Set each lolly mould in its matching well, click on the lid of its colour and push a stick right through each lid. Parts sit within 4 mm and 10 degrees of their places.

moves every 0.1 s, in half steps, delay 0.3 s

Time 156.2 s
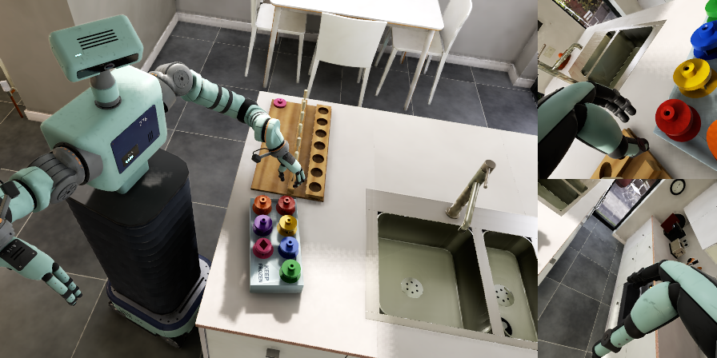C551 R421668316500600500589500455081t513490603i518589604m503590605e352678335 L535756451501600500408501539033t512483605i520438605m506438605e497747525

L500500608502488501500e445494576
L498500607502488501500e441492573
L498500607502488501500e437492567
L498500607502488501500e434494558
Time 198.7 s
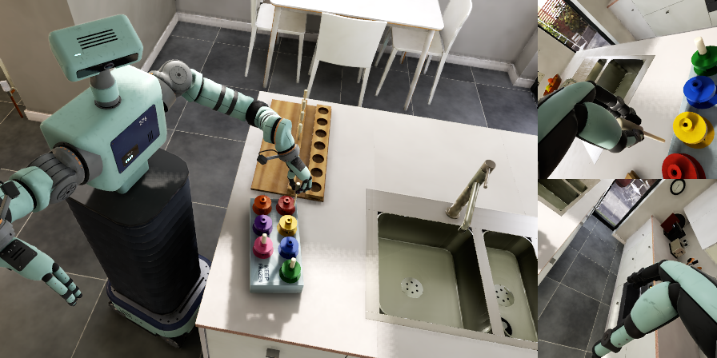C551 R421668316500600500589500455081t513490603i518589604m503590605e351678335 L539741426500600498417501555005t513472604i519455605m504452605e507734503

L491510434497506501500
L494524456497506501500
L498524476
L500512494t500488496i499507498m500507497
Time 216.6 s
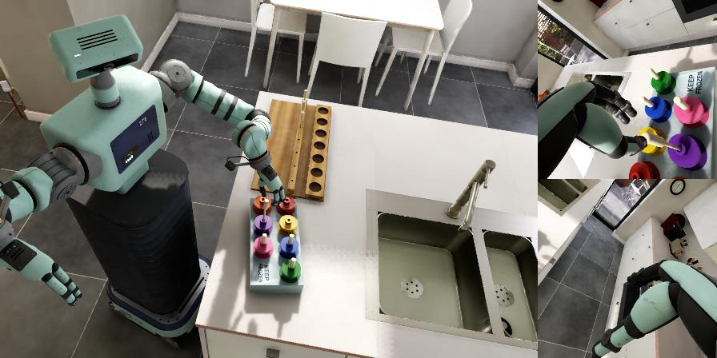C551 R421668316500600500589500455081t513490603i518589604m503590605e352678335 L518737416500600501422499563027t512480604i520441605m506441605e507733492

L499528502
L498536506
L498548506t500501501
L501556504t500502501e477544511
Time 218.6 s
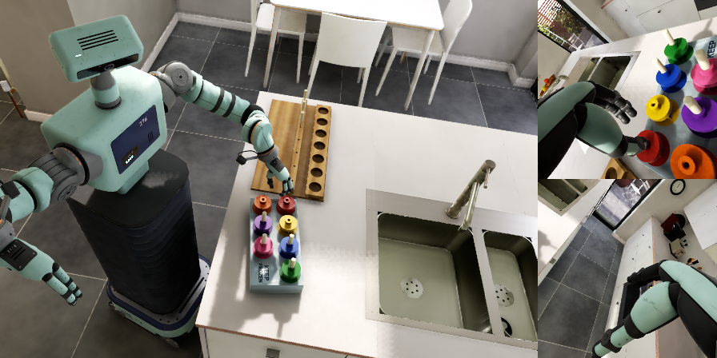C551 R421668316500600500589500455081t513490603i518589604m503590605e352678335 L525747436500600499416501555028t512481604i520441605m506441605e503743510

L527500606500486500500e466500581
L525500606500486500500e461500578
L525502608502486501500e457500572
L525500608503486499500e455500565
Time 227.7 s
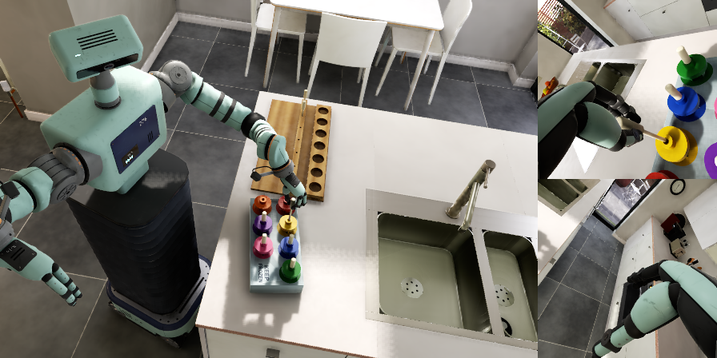C551 R421668316500600500589500455081t513490603i518589604m503590605e352678335 L536747419501600500416501554006t512471604i520453605m505452605e504740495

Lt502487496i498506497m500507497
Lt502485495i498507497m500508496
Lt503484494i498508497m500509496
Lt502488496i499506498m500507497
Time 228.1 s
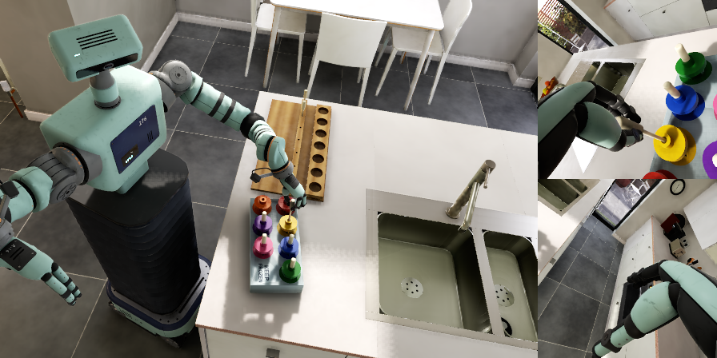C551 R420668316500600500589500455081t513490603i518589604m503590605e352678335 L535748419501600499416502554006t512471604i520453605m505452605e504741496

L499500502t500496499i500502499m500502499
L499498504t500501500i500499500m499500500
L499498504t500501500m499499500
Lt500502500i500498500m500498500
Lt500502500i500497500m500497500
L499494504t500505500i500493500m500493500
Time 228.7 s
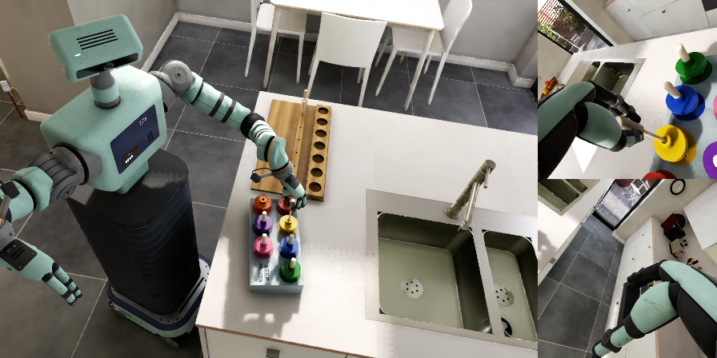C551 R421668316500600500589500455081t513490603i518589604m503590605e352678335 L536748419501600500416501554008t512472605i520452605m506451605e504741496

L499480504t500508500i500490500m500491500
L499468504t501506500i500492500
L499460502
L499456502
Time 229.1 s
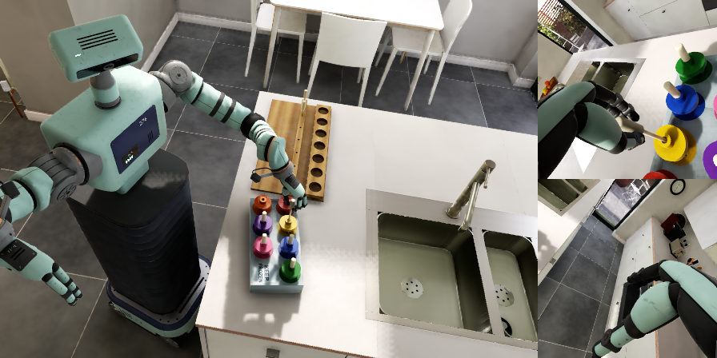C551 R421668316500600500589500455081t513490603i518589604m503590605e352678335 L536747419501600500416501554016t512476605i520447605m505446605e504740496

L502462501
L507472498499500502500
L515484494
L520494492
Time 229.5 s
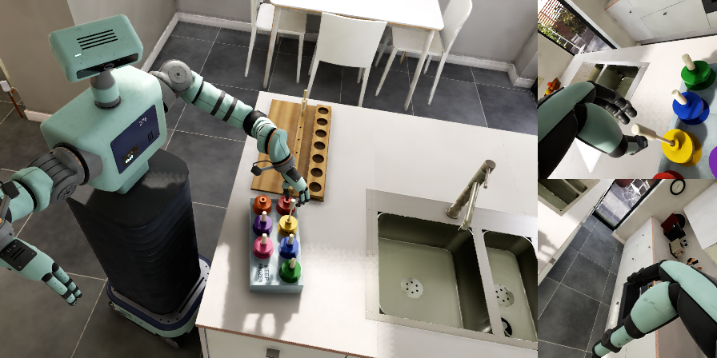C551 R421668316500600500589500455081t513490603i518589604m503590605e352678335 L536739419501600500416501554027t513480605i520441605m505441605e506736494

L515502492500500500500
L510508497
L504518501500500500500
L499528502
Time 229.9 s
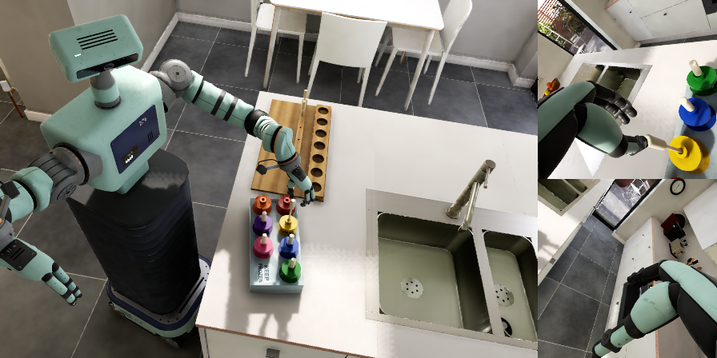C551 R421668316500600500589500455081t513490603i518589604m503590605e352678335 L539737417500600500416500554027t513481605i520441605m505441605e507733492

L499538504
L499550502
L501558503
L503564503
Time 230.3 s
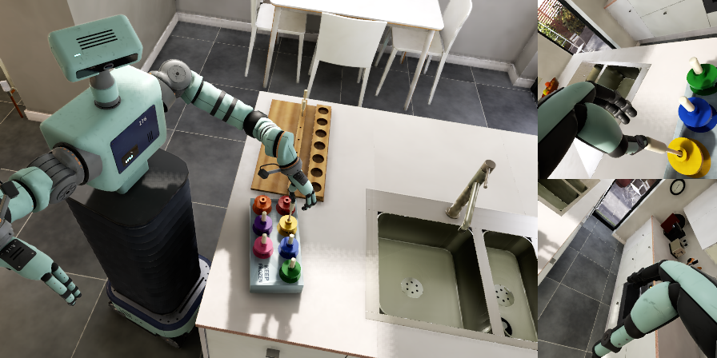C551 R420668316500600500589500455081t513490603i518589604m503590605e351678335 L540741416500600500416500554026t513480604i520441605m505441605e506734492

L501560503
L499552504t499502501
L498532506
hold
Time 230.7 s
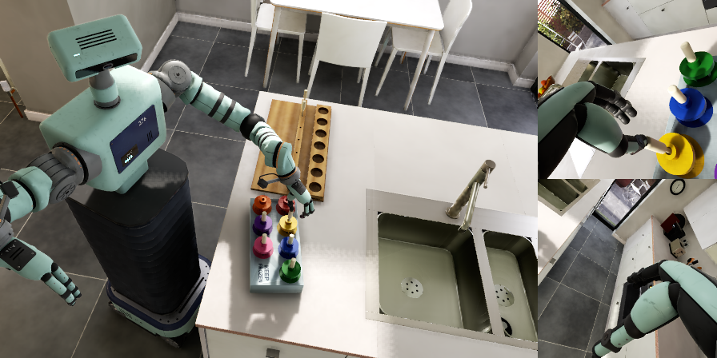C551 R421668316500600500589500455081t513490603i518589604m503590605e352678335 L540752416500600500416500554026t513479604i520441605m505441605e504739494

Lt499503501
hold
L503508503t498505501
L504474506
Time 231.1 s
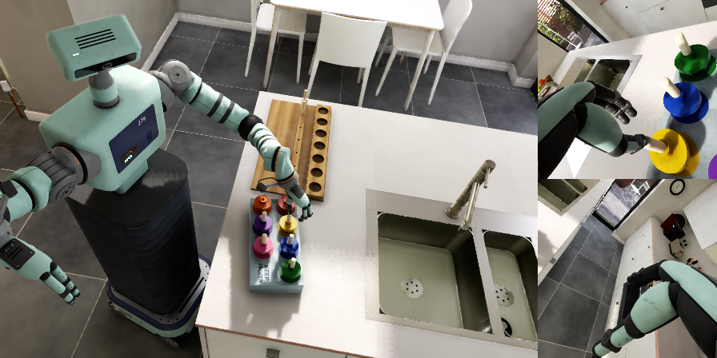C551 R420668316500600500589500455081t513490603i518589604m503590605e352678335 L539756416500600500416500554025t513478604i520441605m505441605e503742495

L502432511
L502406530499496497500t500501500
L502406551500494500500t501498499
L502426575500492500500
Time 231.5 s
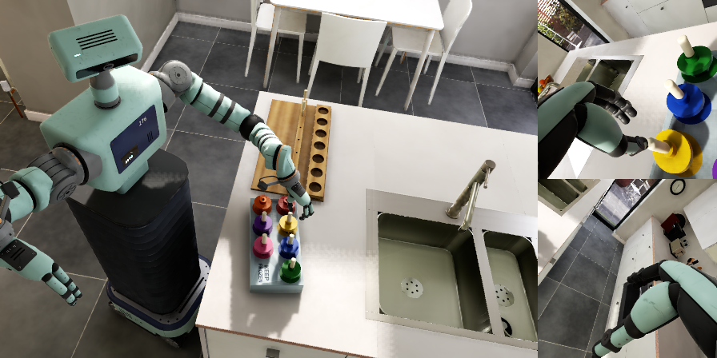C551 R421668316500600500589500455081t513490603i518589604m503590605e352678335 L540752417499600500416499554029t512482605i520441605m505441605e503741494

L506448595500490500500e510484558
L510470607500488500500e503496573
L513488610500488500500e495500583
L513498612502488501500e488502587
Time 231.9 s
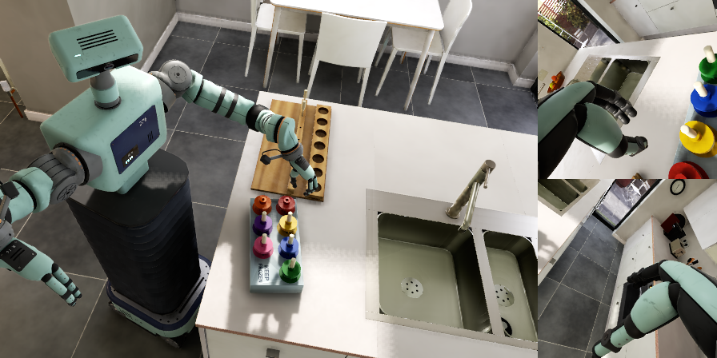C551 R421668316500600500589500455081t513490603i518589604m503590605e351678335 L541734429500600500413501550027t512481604i520441605m505441605e508733499

L509500611502486501500e481502587
L509502611502486501500e476504585
L509502611501488503500e471506581
L509500611501488503500e465506577
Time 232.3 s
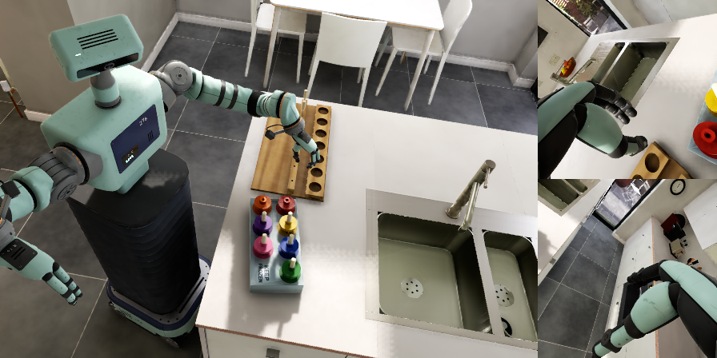C551 R421668316500600500589500455081t513490603i518589604m503590605e351678335 L544732452501600499409501542027t512480604i520441605m505441605e507733517

L511502611502488501500e463506572
L511502611500486500500e459508566
L511502611500486500500e457510559
L512502609502488501500e459506552
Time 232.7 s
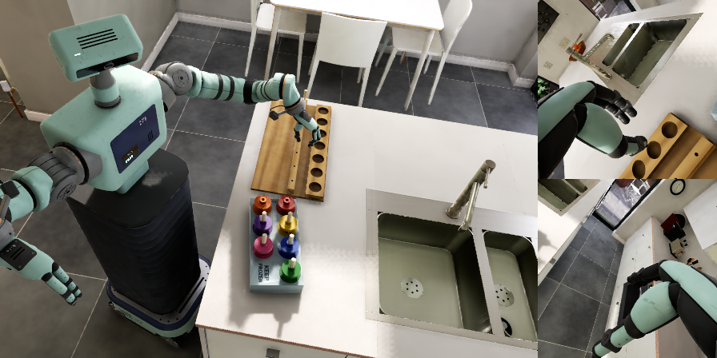C551 R421668316500600500589500455081t513490603i518589604m503590605e351678335 L546733475500600499406500534027t512480604i520441605m505441605e500735534

L510504609502488501500e459510545
L509502611502486501500e460512537
L509500611502486501500e463512530
L510502609502488501500e466512525
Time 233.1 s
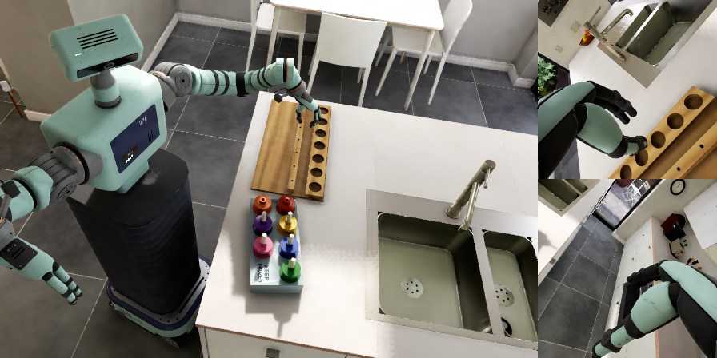C551 R421668316500600500589500455081t513490603i518589604m503590605e351678335 L549734499500600499403500525027t512480604i520441605m505441605e491737547

L510504609502488501500e472512520
L510504609503486499500e475510517
L510504607503486499500e479508512
L509512604502488501500e483510507
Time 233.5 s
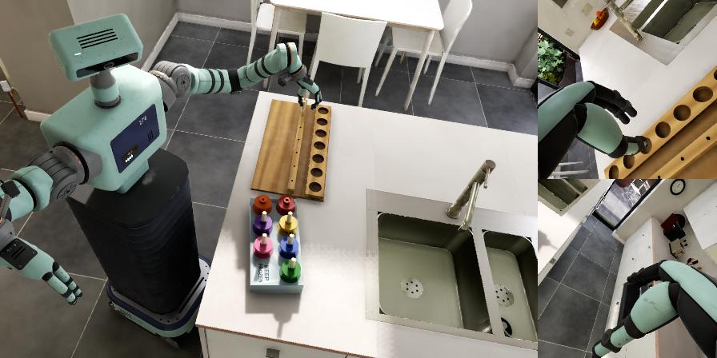C551 R421668316500600500589500455081t513490603i518589604m503590605e351678335 L552734523500600499401500516027t512480604i520441605m505441605e483739554

L509522598502488501500e487514502
L507534585500490500500e486520497
L505544571502492501500e485524493
L504556556502492501500
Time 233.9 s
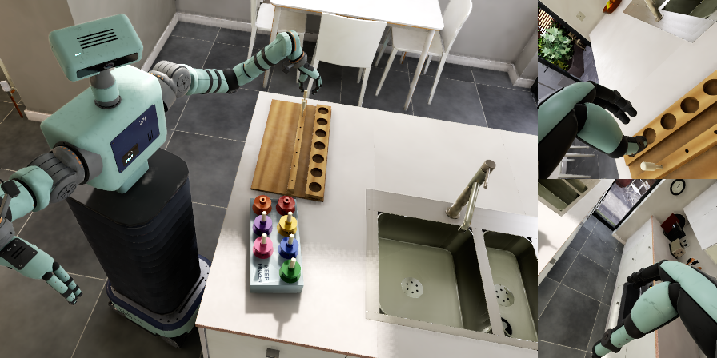C551 R421668316500600500589500455081t513490603i518589604m503590605e352678335 L554736545500600499400500507027t512480604i520441605m505441605e479741557

L504564539
L501564523
L499556510503498499500
L499532504
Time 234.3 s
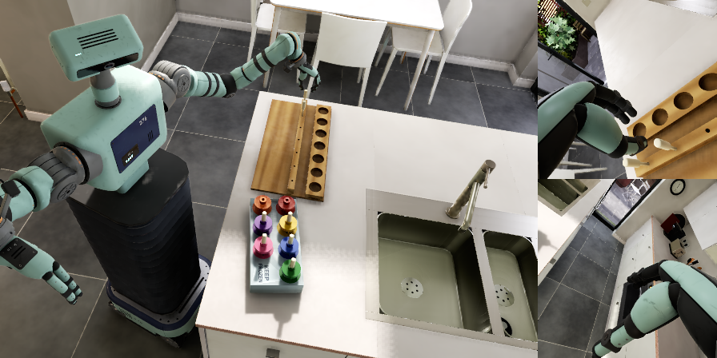C551 R421668316500600500589500455081t513490603i518589604m503590605e352678335 L556747559500600499400500501027t512480604i520441605m505441605e476746556

hold
L498500499
hold
hold
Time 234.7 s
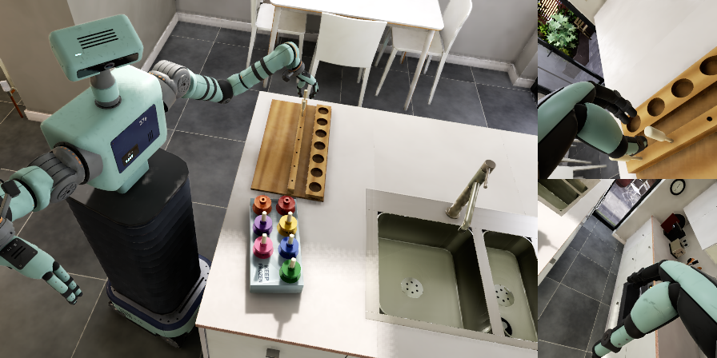C551 R421668316500600500589500455081t513490603i518589604m503590605e352678335 L556757562500600500400500500027t512480604i520441605m505441605e472752553

hold
L498496499
L499496497
hold
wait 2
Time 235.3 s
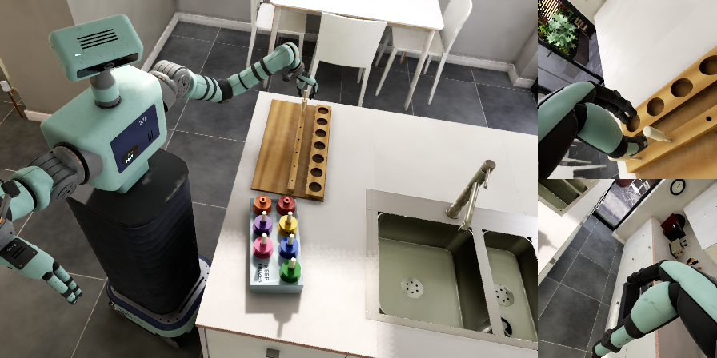C551 R421668316500600500589500455081t513490603i518589604m503590605e352678335 L556757561500600500400500500027t512480604i520441605m505441605e472752553

L496512499
L495528496
L496534499e491520484
L498536499
L498534499
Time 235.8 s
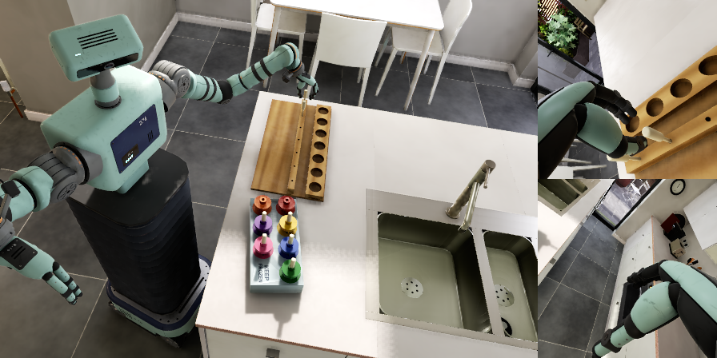C551 R421668316500600500589500455081t513490603i518589604m503590605e352678335 L556758561500600500400500500027t512480604i520441605m505441605e471753553

L497532501
L497518501
hold
hold
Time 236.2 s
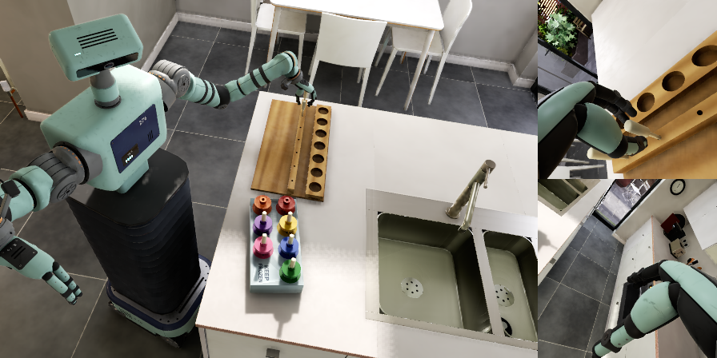C551 R421668316500600500589500455081t513490603i518589604m503590605e351678335 L555767560500600500400500500027t512480604i520441605m505441605e469757550

hold
Lt500496500i500504500m500505500
L500496500
Li500504500m500505500
Lt500496500i500504500m500506499
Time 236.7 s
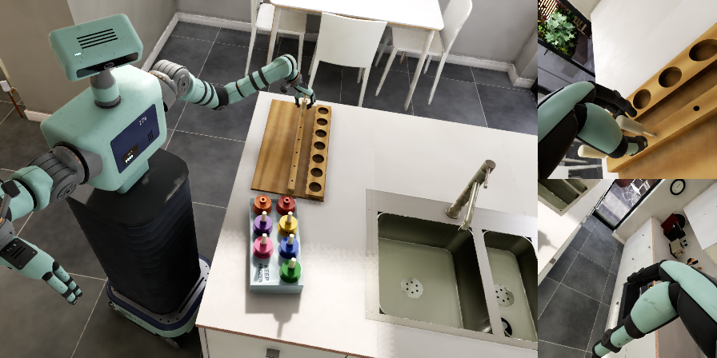C551 R421668316500600500589500455081t513490603i518589604m503590605e351678335 L555769561500600500400500500027t512480604i520441605m505441605e468758550

Li500504500m500506500
Lt500497500i500505500m500505500
Lt500497500i500505500m500505500
Lt500496500i500505500m500505500
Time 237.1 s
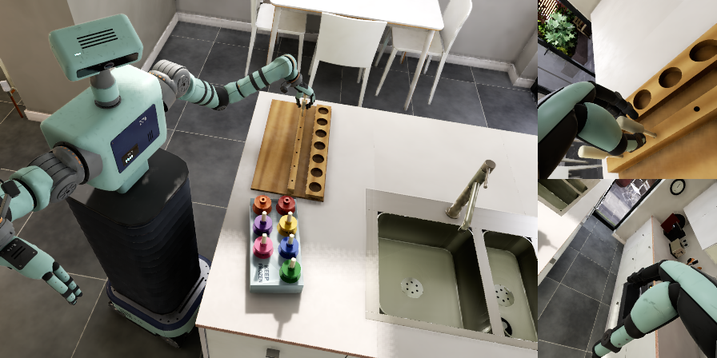C551 R421668316500600500589500455081t513490603i518589604m503590605e351678335 L555769561500600500400500500016t513476604i520446605m505448605e468757550

Li500505500m500505500
Lt500501500i500505500m500500499
Lt500496499i499502499m500502498
Lt501489497i499503498m500505497
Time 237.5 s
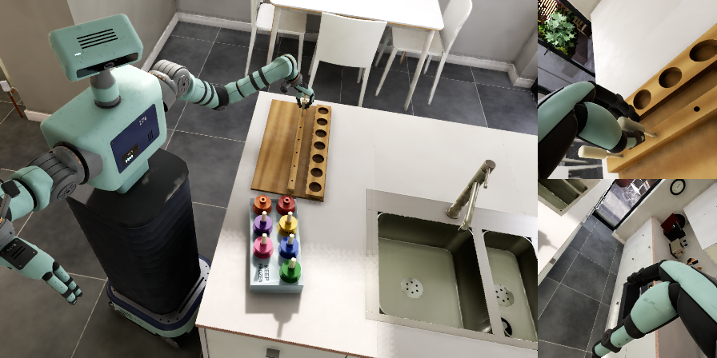C551 R421668316500600500589500455081t513490603i518589604m503590605e351678335 L555769561500600500400500500009t513473605i520451605m505453606e468757550

Lt502484495i498505497m500507497
Lt501488496i499504498m500505498
L498480499i499505498m499506497
L498448499
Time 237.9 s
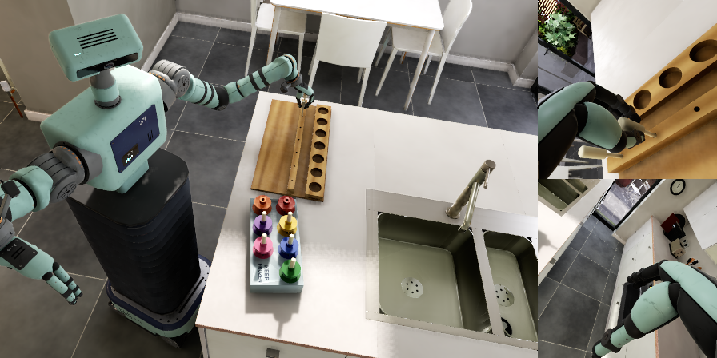C551 R421668316500600500589500455081t513490603i518589604m503590605e351678335 L555769561500600500400500500007t513473604i520453605m505453605e468757550

L492432485500502500500m499507497
L484434454500506500500
L476448428500510500500t501488496i498506498
L469466409497512501500t501487496i498507498m500507497e498508493
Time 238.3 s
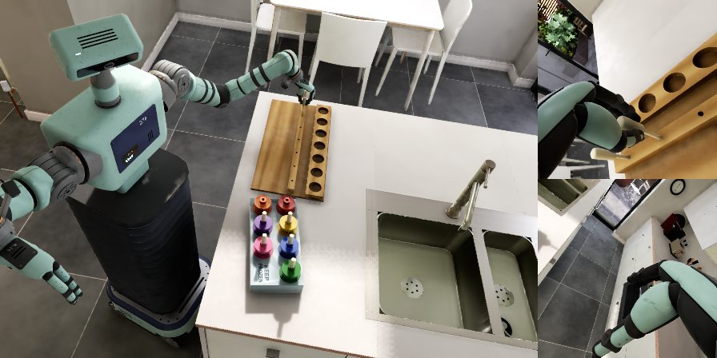C551 R421668316500600500589500455081t513490603i518589604m503590605e351678335 L555762560500600500400500500006t513472604i520452605m505453605e470756551

L466480402497514501500t501485495i498508497e498514489
L465484397499514502500e496510492
L465486397497514501500e499504496
L467486398497514501500m499508496e506500496
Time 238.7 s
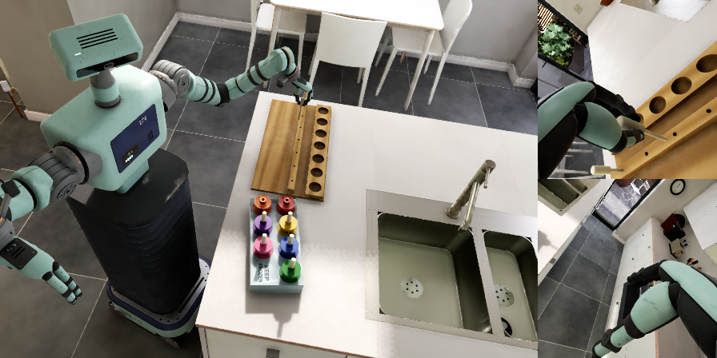C551 R421668316500600500589500455081t513490603i518589604m503590605e351678335 L550753544500600500400500507006t513472604i520452605m505454605e470755552

L466486400497514501500e512496496
L465484397498516499500e518492496
L465484397498516499500e526488492
L467484398497514501500e534484488
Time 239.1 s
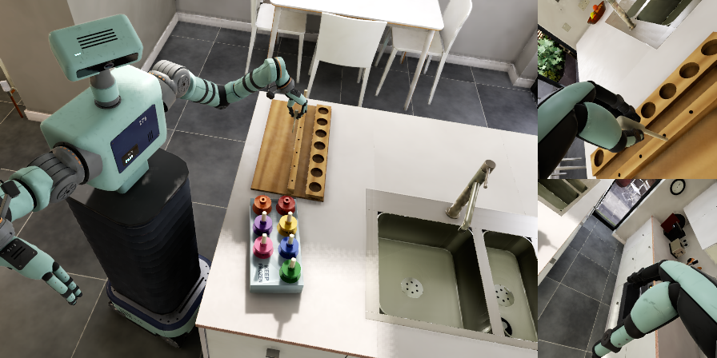C551 R421668316500600500589500455081t513490603i518589604m503590605e352678335 L542751521500600500402500517006t513471604i520453605m505454605e471756550

L467484398497514501500e539480484
L465484397497514501500e545478479
L464484399497514501500e551476473
L466482400497516501500e555474464
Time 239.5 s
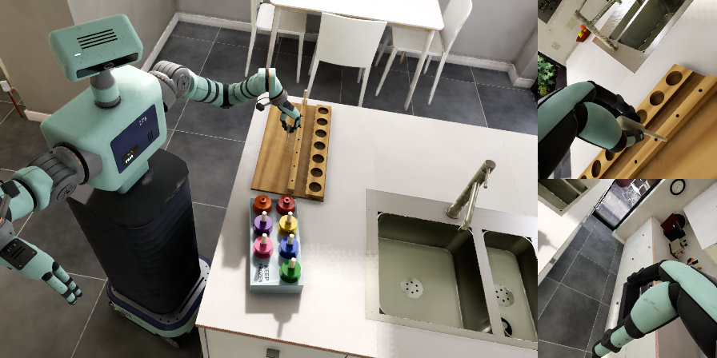C551 R421668316500600500589500455081t513490603i518589604m503590605e352678335 L535747499501600500404500528005t513471604i520453605m504454605e476753548

L465484397497516501500e556472453
L465484397497514501500e557472445
L465482397498514499500e555474436
L465482397497514501500e550476426
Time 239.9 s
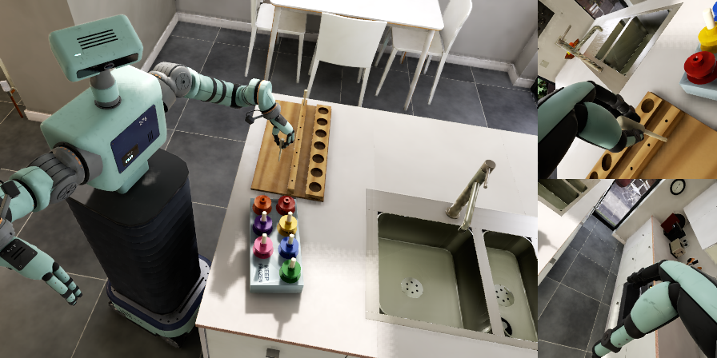C551 R421668316500600500589500455081t513490603i518589604m503590605e352678335 L528745477500600500407500538005t513471604i520453605m504454605e487748543

L464484399497514501500e544480420
L466486402498514499500e536484417
L471496418497512501500e521498427
L478512442497510501500e500520445
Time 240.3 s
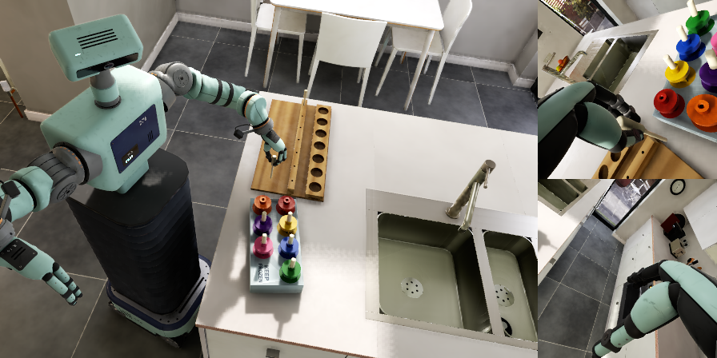C551 R421668316500600500589500455081t513490603i518589604m503590605e351678335 L520742455500600500412500547005t513471604i520453605m504454605e499741529

L486518466
L493508489498502499500t500490497i499506498m501504498
hold
hold
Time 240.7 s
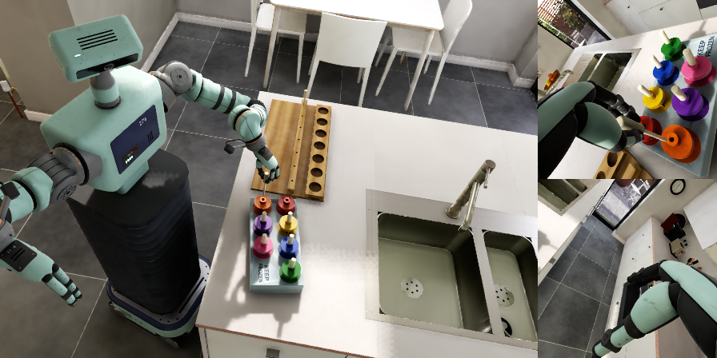C551 R421669316500600500589500455081t513490603i518589604m503590605e352678335 L515743439500600500416500554005t513471604i520453605m504454605e504740514

hold
hold
hold
Lt501488497m499506498
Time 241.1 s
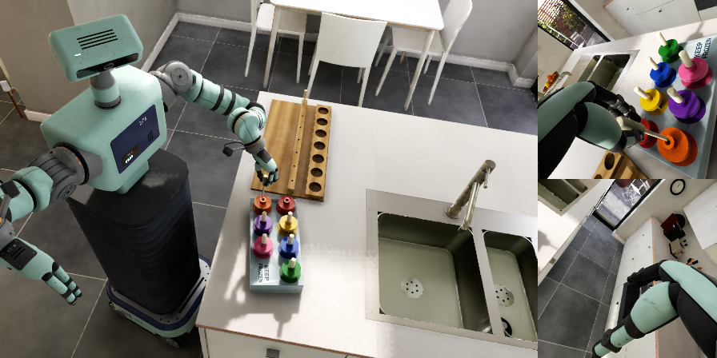C551 R421668316500600500589500455081t513490603i518589604m503590605e352678335 L515744438500600499416500554006t512472604i521453605m506454605e503742512

L499498504t501488496m499506497
hold
Lt502488496i498507498
Li498507497
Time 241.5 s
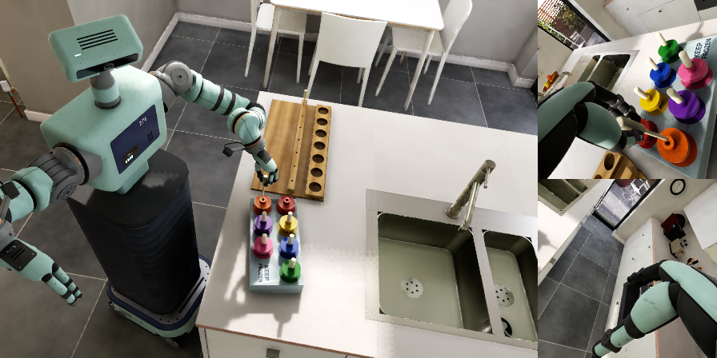C551 R421668316500600500589500455081t513490603i518589604m503590605e352678335 L515744438500600499416500554006t512472604i521453605m505453606e503742512

Lt502487496
L503502505
L504504506503500499500m500506497
L503504505
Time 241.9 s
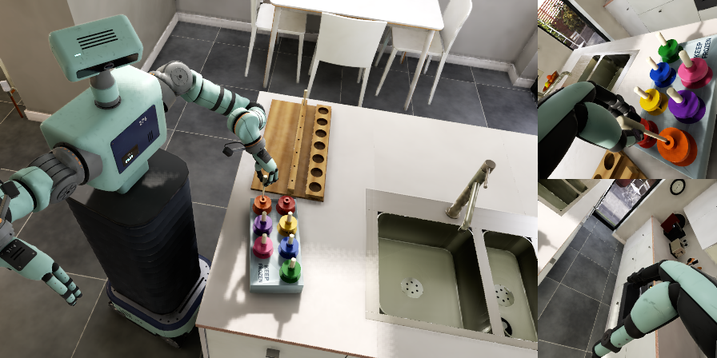C551 R421668316500600500589500455081t513490603i518589604m503590605e352678335 L515744438500600499416500554006t513471604i520453605m505454605e503742512

L499504504
L499508502
L499510502
L499510504
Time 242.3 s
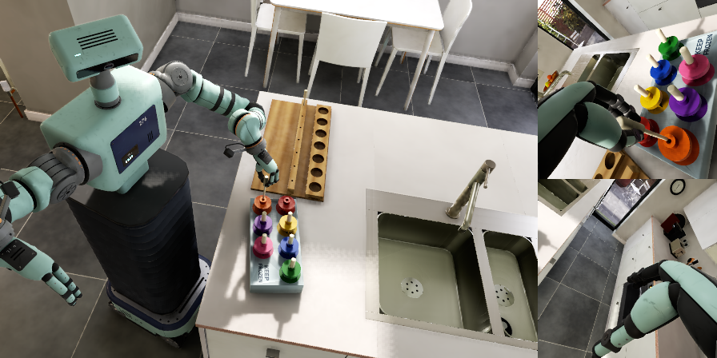C551 R421668316500600500589500455081t513490603i518589604m503590605e352678335 L515745438500600500416500554006t513471604i520453605m505454605e503743512

L499510504
L499506504
Lt502486495i498508497m500507497
L499502502t502485495
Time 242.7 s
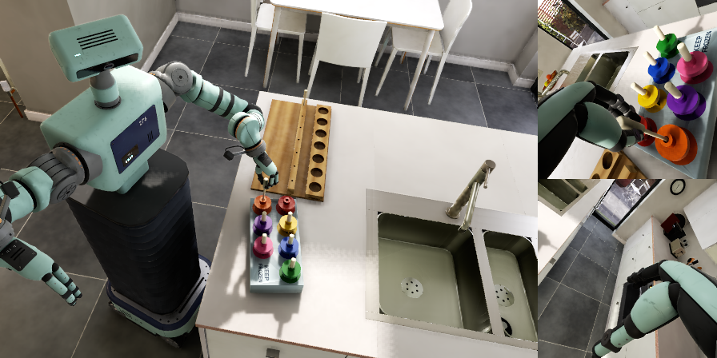C551 R421668316500600500589500455081t513490603i518589604m503590605e352678335 L515748438500600500416500554006t513471604i520453605m505454605e501745513

hold
Lt501488496i498506498m499505498
L499500504t500496499i499502499m499502499
Lt500501500i500499500m500499500
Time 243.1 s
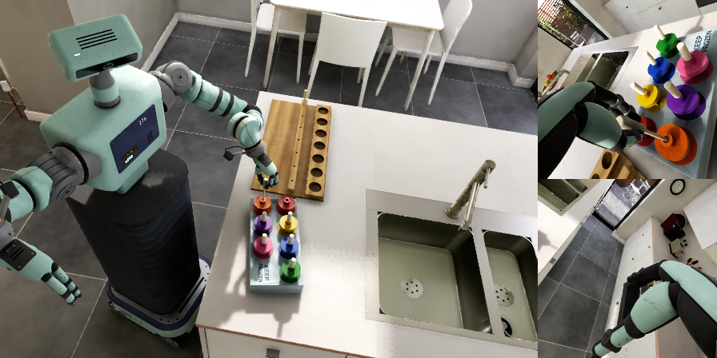C551 R421668316500600500589500455081t513490603i518589604m503590605e352678335 L515748438501600500416500554006t513471604i520453605m506454605e501746513

L499498504t500502500i500499500
Lt500502500i500498500m501498500
Lt500502500i500498500m500497500
L499494502t500505500i500494500m500492500
L499482502t500508500i500491500m500488500e506492494
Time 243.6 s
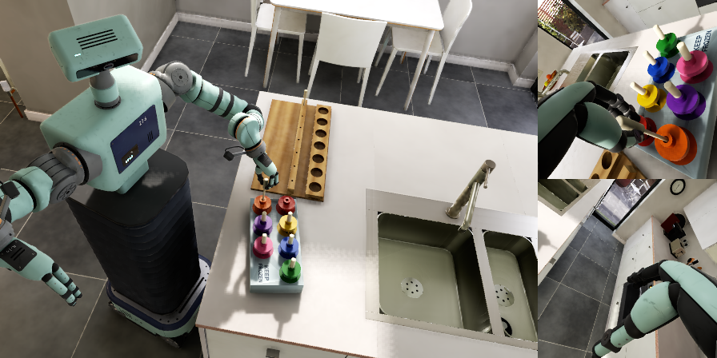C551 R421668316500600500589500455081t513490603i518589604m503590605e352678335 L515748438500600500416500554009t513473604i520451605m506453605e501745513

L497470503t500506500m500491500
L497458503t500503500e528454505
L499454502e532438511
L504462501e523450506
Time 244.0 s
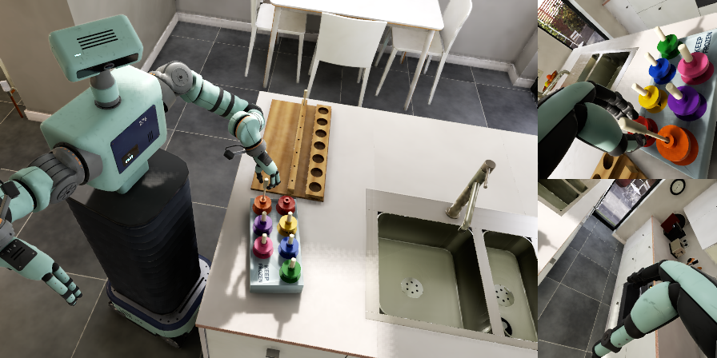C551 R421668316500600500589500455081t513490603i518589604m503590605e352678335 L515746438500600500416500554023t513479604i520444605m506443605e501745512

L509474499
L513484492
L516492489
L513502492
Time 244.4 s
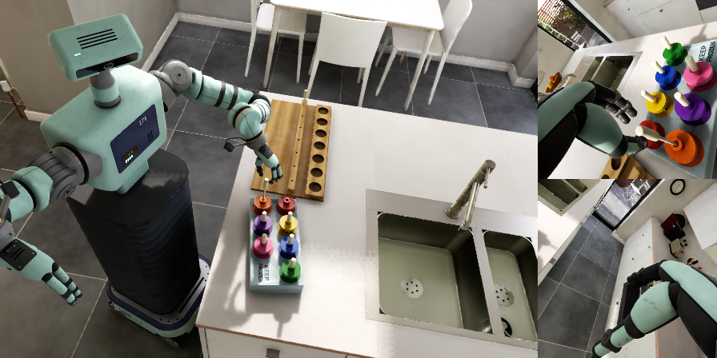C551 R421668316500600500589500455081t513490603i518589604m503590605e351678335 L516738438501600500416500554027t512481604i520441605m506441605e507734513

L510510497
L504520501
L501528503
L499538504e479544499
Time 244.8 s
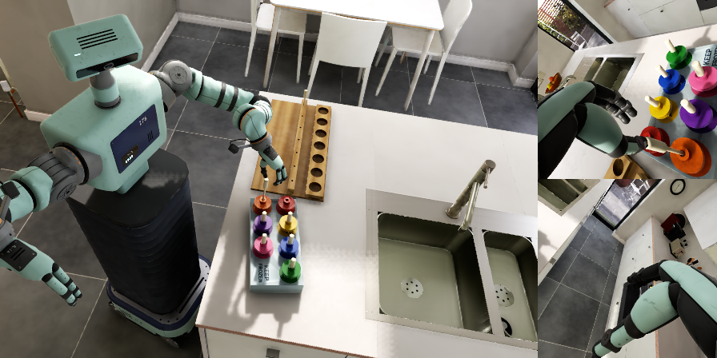C551 R421668316500600500589500455081t513490603i518589604m503590605e351678335 L519738435500600500416500554027t512481604i520441605m506441605e508733511

L499548504e472552501
L499556502e468552506
L501560503e465550509
L501558504t501502501
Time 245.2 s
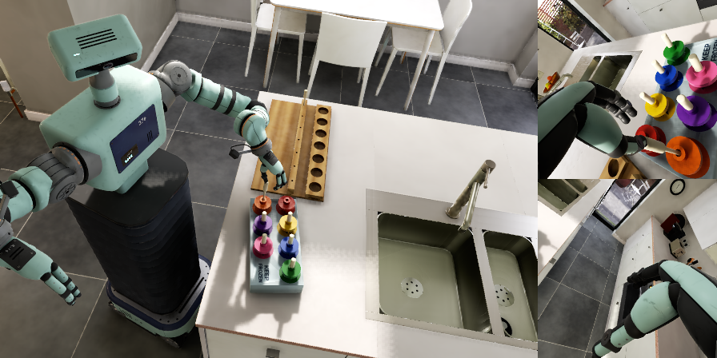C551 R420668316500600500589500455081t513490603i518589604m503590605e351678335 L519744435500600500416500554026t512480604i520441605m506441605e505739510

L499550504
L499532504
hold
hold
